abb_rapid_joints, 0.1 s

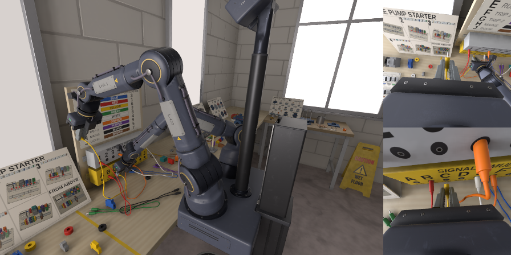R joints -44 81 -30 69 -28 16 63, 639 75 76, 58 0 -82, -1 -100 0, 11. L joints -23 18 -29 89 -11 43 -2, 571 287 385, 50 1 -87, 1 -100 0, 11. Torso joints 583. Base. Camera -167 678 679, 47 -82 -32, -86 -51 4
T_ROB_R: MoveAbsJ [-43.6,81.3,-29.7,69.4,-28.4,16.2,63.4], vmax, fine, tool0;
T_ROB_R: g_MoveTo 11.0;
T_ROB_L: MoveAbsJ [-22.5,18.2,-29.1,89.1,-10.9,43.0,-2.2], vmax, fine, tool0;
T_ROB_L: g_MoveTo 11.0;
Set_torso [582.9];
Set_base [0.0,0.0,0.0];

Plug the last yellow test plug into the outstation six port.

T_ROB_R: MoveAbsJ [-43.4,81.4,-29.6,68.9,-28.5,16.5,63.3], vmax, fine, tool0;
T_ROB_R: g_MoveTo 0.0;
T_ROB_L: g_MoveTo 0.0;
Set_base [0.1,0.0,0.0];
